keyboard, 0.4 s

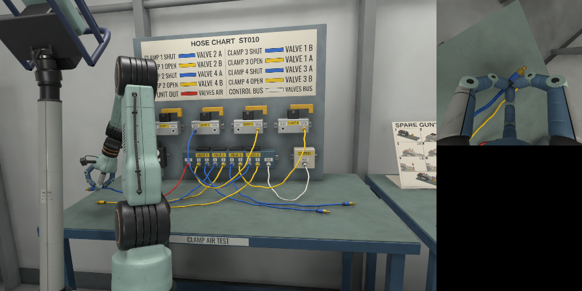R -478 364 1097, -45 89 5, -28 -19 94, 8, tips 0 -10 133, 14 8 130, -8 6 133. Base. Camera 463, -1 19 98, 100 4 0

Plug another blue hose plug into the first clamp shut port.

> d10 r64 w20 k1 e15 l4 x8 index 0 -1 0
